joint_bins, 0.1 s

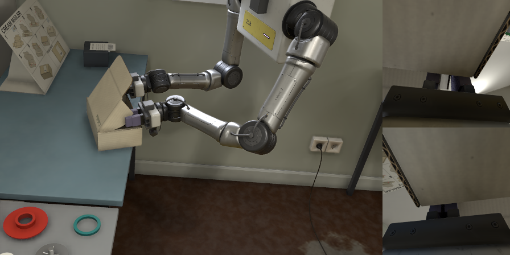R joints -1 -6 -7 101 -39 -20 34, 560 -175 109, 99 -9 -12, 10 100 2, 2. L joints 31 18 -68 91 -50 -60 90, 573 33 111, 99 -4 -10, 4 100 -3, 21. Torso joints 396. Base. Camera 956 1243 965, -38 -73 -57, -91 40 10

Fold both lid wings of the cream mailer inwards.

128 128 128 128 128 128 128 12 125 134 126 142 131 123 122 153 128 128 128 128
